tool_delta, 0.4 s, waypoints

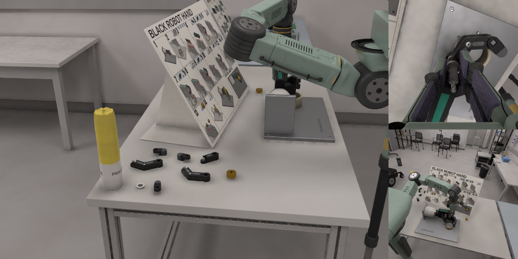R 290 482 1463, 0 100 1, 99 0 15, 20. Base. Camera 609, -1 43 90, 100 2 0

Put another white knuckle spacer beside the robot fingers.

R500500500500500500515 B500500500
